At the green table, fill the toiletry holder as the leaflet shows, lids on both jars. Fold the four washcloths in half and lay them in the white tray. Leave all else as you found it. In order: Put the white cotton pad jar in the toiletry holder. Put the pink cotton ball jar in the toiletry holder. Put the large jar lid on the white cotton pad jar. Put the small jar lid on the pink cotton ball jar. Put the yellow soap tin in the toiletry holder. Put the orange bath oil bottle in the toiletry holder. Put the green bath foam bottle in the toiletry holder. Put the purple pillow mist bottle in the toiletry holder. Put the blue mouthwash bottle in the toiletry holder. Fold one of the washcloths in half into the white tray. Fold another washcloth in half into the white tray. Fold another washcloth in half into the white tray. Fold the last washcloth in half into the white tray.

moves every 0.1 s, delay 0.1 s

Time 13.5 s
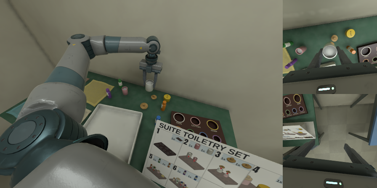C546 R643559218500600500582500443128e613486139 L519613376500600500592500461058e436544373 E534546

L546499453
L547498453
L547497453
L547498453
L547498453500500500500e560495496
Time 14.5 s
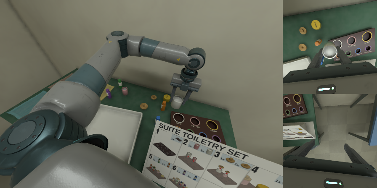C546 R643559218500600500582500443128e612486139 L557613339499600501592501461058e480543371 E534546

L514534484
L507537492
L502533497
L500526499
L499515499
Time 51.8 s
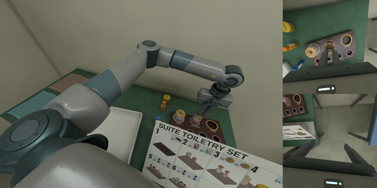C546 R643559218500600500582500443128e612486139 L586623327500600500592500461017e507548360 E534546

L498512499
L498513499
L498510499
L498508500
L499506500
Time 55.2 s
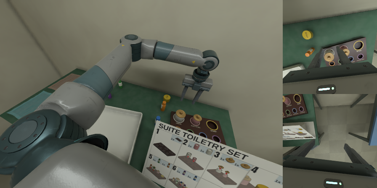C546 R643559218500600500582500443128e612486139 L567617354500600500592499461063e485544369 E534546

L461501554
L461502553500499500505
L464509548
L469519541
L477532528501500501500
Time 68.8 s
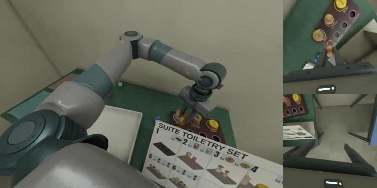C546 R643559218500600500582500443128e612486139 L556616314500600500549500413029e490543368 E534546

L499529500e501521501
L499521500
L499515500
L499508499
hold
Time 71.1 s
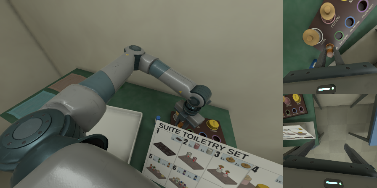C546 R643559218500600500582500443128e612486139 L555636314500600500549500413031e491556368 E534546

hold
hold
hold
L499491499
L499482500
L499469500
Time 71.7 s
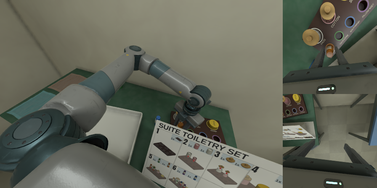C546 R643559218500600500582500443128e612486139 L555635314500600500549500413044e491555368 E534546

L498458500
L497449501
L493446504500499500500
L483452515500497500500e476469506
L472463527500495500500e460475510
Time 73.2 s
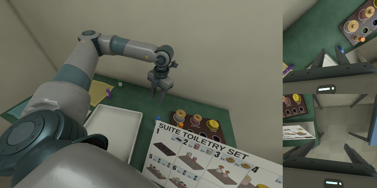C546 R643559218500600500582500443128e613486139 L520611350500600499568499427044e435542373 E534546

L451501547501491500500e444503486
L452501547501491500500
L452500547501491500500
L452500547500491500500
L452501547500491500500
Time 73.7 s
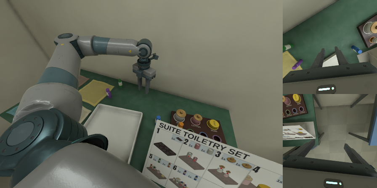C546 R643558218500600500582500443128e613486139 L501611369500600500576499436044e414544366 E534546

L451501547500491501500e464503484
L451501547501491501500
L452501547501491501500
L452502546501491500500
L452501546501491500500
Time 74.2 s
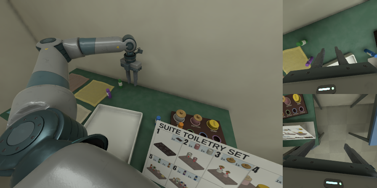C546 R644559218500600500582500443128e613486139 L482612389500600499584500446044e400546360 E534546

L452501547501491500500
L452501547501491500500
L453503546501492501500e491500494
L455507543501492501500
L465518534501494501500
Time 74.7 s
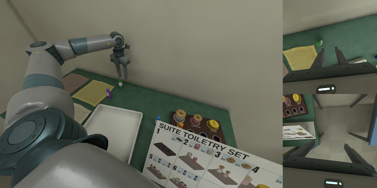C546 R644559218500600500582500443128e613486139 L461614410500600499591499458044e394548356 E534546

L476531523501496500500
L488539511
L495541504501499500500
L499537500
L500534499
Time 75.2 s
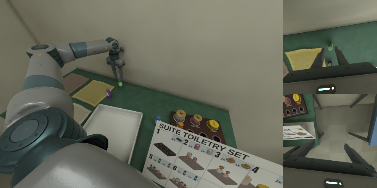C546 R644559218500600500582500443128e613486139 L455627416500600500592500461044e394552356 E534546

L500528499
L500523499
L500514499
L500507499
hold
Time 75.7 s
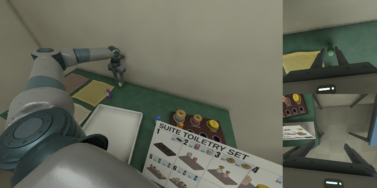C546 R644559218500600500582500443128e613486139 L455638416500600500592500461044e395555357 E534546

L500499499500500500495
hold
L500499499500500500495
hold
L499499499500500500495
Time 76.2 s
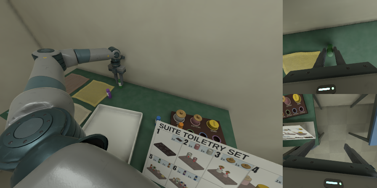C546 R644559218500600500582500443128e613486139 L455638416500600500592500461034e395555357 E534546

hold
L499499499500500500495
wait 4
L500499499
L501499499
hold
hold
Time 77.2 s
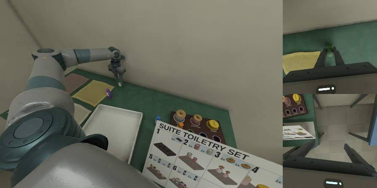C546 R644559218500600500582500443128e613486139 L455638416500600500592500461029e395555357 E534546

L501491498
L501482498
L500467498
Re501500500 L501455498e498485499
L502443497
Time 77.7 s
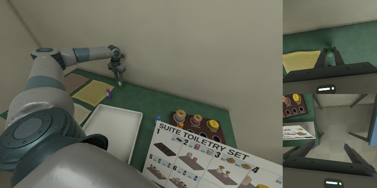C546 R644559218500600500582500443128e613486139 L455632415500600500592500461029e394553356 E534546

L505438494
L516444484500502500500
L528456473500505500500
L540473462500507501500
L546485457499508501500
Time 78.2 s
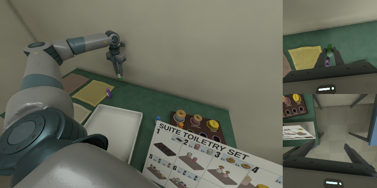C546 R644559218500600500582500443128e613486139 L461611410500600501591500458029e395547356 E534546

L550494454499508500500e518495511
L551498453499508500500e520494512
L551498453500508499500e523494513
L550498452499508499500e528496515
L551498453499508499500e532494516
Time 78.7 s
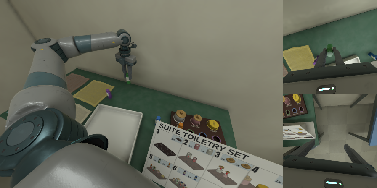C546 R644559218500600500582500443128e613486139 L481609392500600501586501449029e403545361 E534546

L551498453499508500500
L551499453500508500500
L550498453500509500500
L550498452500509499500
L550498453499508499500
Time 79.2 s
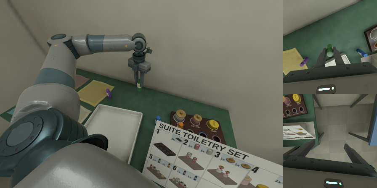C546 R643559218500600500582500443128e613486139 L504608371499600501578501438029e419543368 E534546

L550498453499508499500e553494514
L550498453499508500500e559491512
L550498453500508500500
L550498453500508500500
L550498453500508499500
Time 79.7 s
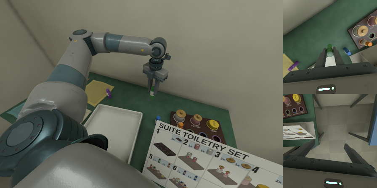C546 R643559218500600500582500443128e613486139 L522607354499600501572501430029e443539373 E534546

L550498453499509499500
L550498453499509499500e567495498
L550498454499508499500e568493494
L550498454500508499500
L550499454500508499500
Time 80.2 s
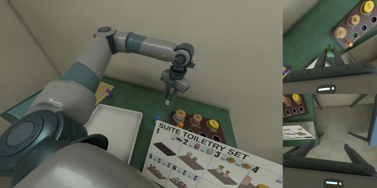C546 R643559218500600500582500443128e613486139 L543607335500600500563500422029e470537372 E534546

L549498453500508499500
L549499454500508500500
L548500455500508500500
L545504457500508500500
L536514465500506499500
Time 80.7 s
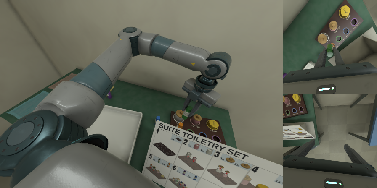C546 R643559218500600500582500443128e612486139 L564607317499600500554501416029e497537364 E534546

L525525476500504499500e531515487
L513536487e517521494
L504540495
L500537498
L499530500
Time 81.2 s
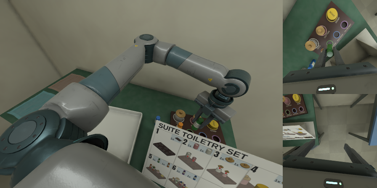C546 R643559218500600500582500443128e612486139 L572619309499600500550501413029e506545361 E534546

L499521499
L499515500
hold
hold
L499500500
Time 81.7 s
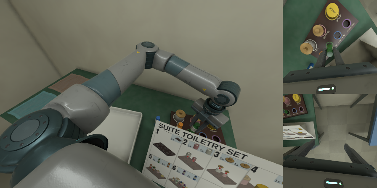C546 R643559218500600500582500443128e612486139 L572627309500600500550501413029e506550361 E534546

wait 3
L498499500
hold
L497499500
hold
L498499500
hold
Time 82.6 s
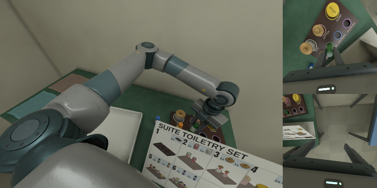C546 R643559218500600500582500443128e612486139 L572628309500600500550501413029e506550361 E534546

hold
L498502501
L498506501
L498510501
L498513500
L499514500
L499514500
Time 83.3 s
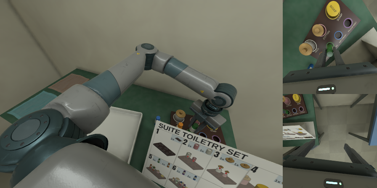C546 R643559218500600500582500443128e612486139 L572632309500600500550501413029e505552361 E534546

L499513500
L498512500
L498508499
hold
hold
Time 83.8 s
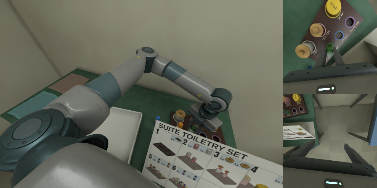C546 R643559218500600500582500443128e612486139 L572636309500600500550500413029e505555361 E534546

L498500500500501500500
hold
hold
hold
L499500500500500500515
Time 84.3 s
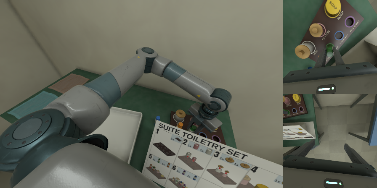C546 R643559218500600500582500443128e612486139 L572636309500600500549500413029e505555361 E534546

hold
hold
hold
hold
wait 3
L498492500
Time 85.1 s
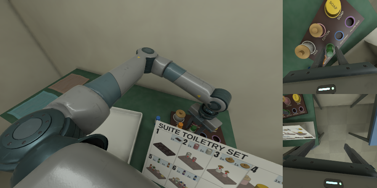C546 R643559218500600500582500443128e612486139 L572636309500600500549500413044e505555361 E534546

L498483499
L499469499
L499458500
L497448501500499500500
L492445503
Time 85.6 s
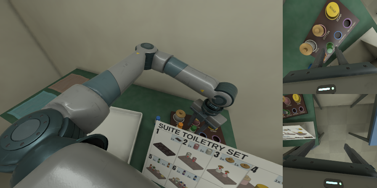C546 R643559218500600500582500443128e612486139 L572625309500600500549500413044e505548361 E534546

L479451510500498500500
L465463518500497500500e465474514
L451478525500496500500
L443489529500495500500
L440496530500495501500
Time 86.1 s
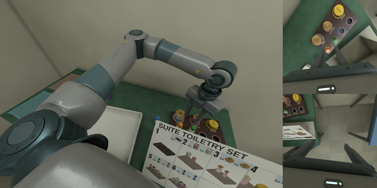C546 R643559218500600500582500443128e612486139 L558610317501600501553500415044e490538367 E534546

L439499531500495501500
L439499531500495501500
L439500531499494500500e428502511
L439500531500494500500
L439500531500493501500
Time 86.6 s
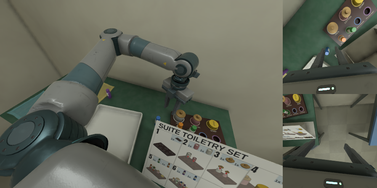C546 R643559218499600500582500443128e613487139 L534610329501600500559500420044e461539374 E534546

L440500532500493501500
L440501532500492501500
L440501532500492500500e424506490
L440502532500491500500e426505485
L440501533500491501500e426506482
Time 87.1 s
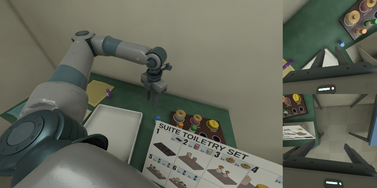C546 R643559218500600500582500443128e613487139 L511611343501600500568499426044e430542371 E534546

L440502533500490501500e429508478
L440501533500490501500e431507474
L441502533500490500500
L441502533501491500500
L441502533501491500500
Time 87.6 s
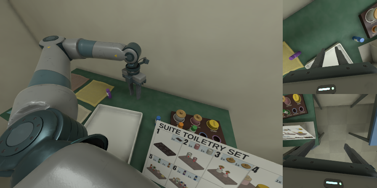C546 R644559218500600500582500443128e613486139 L487611357501600499577499436044e401545361 E534546

L440502532501490501500
L441502533500490501500
L441501533500490501500
L441502533500490501500
L441502532501490501500
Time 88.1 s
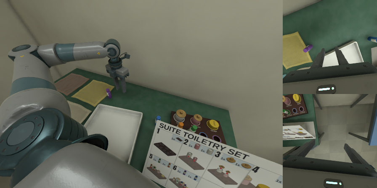C546 R644559219500600500582500443128e613486139 L461612372500600499586499449044e381549346 E534546

L441502532501490501503
L442503532501491500500
L445507531501491500500
L456519524501493500500
L470532516501495501500
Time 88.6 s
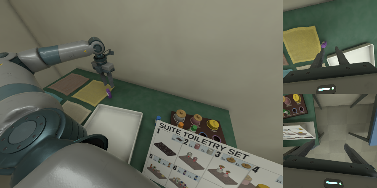C546 R644559219500600500582500443128e614486139 L439616384501600500592499460047e371551335 E534546

L485540507
L494541503
L498538500
L500534499
L500528499
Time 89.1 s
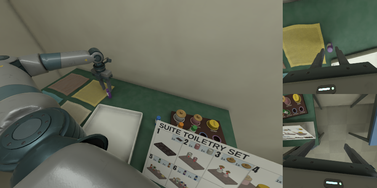C546 R644559219500600500582500443128e613486139 L437632386500600500592500461047e370553334 E534546

L500523499
L500514499
L500507499
hold
L500499499500500500495
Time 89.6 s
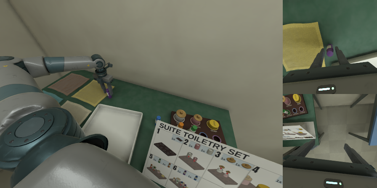C546 R644559219500600500582500443128e613486139 L437637386500600500592500461047e371553335 E534546

L500499499
hold
L500499499500500500495
hold
L499499499500500500495
